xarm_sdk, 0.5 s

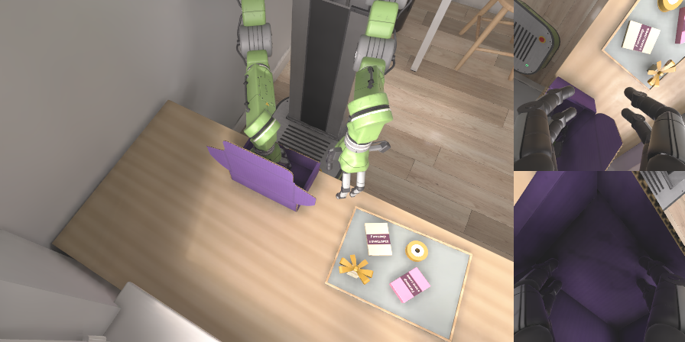R 461 56 16, 0 1 -100, -76 66 1, 116, tips 19 -67 146, 18 65 147, -18 66 147, -18 -68 146. L 453 284 173, 20 -1 -98, 75 65 14, 72, tips 18 44 147, 18 -44 146, -18 -44 146, -18 44 147. Base. Camera 878 337 1055, -35 -27 -90, -50 86 -6
right.set_servo_cartesian([460.9, 55.6, 15.6, 179.6, 0.2, -130.9])
right.set_gripper_position(784)
right.move_thumb(18.8, -67.0, 145.9)
right.move_index(18.4, 65.3, 146.5)
right.move_middle(-18.4, 66.4, 146.8)
right.move_ring(-18.4, -68.1, 146.0)
left.set_servo_cartesian([453.0, 283.9, 172.7, 171.7, 7.7, 129.7])
left.set_gripper_position(483)
left.move_thumb(18.4, 43.6, 146.7)
left.move_index(18.4, -44.1, 146.4)
left.move_middle(-18.4, -44.0, 146.4)
left.move_ring(-18.4, 43.6, 147.0)
base.move(0.0, 0.0, 0.0)

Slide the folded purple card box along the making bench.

right.set_servo_cartesian([483.1, 98.3, 1.6, 180.1, 0.3, -129.9])
right.set_gripper_position(684)
right.move_thumb(17.9, -62.0, 147.9)
right.move_index(18.4, 57.1, 149.0)
right.move_middle(-18.4, 64.8, 146.6)
right.move_ring(-18.4, -58.9, 148.0)
left.set_servo_cartesian([455.1, 284.4, 171.6, 171.7, 7.7, 129.7])
left.set_gripper_position(484)
left.move_thumb(19.2, 43.9, 146.7)
left.move_index(18.4, -44.2, 146.8)
left.move_middle(-18.4, -43.7, 146.3)
left.move_ring(-18.4, 43.9, 147.0)
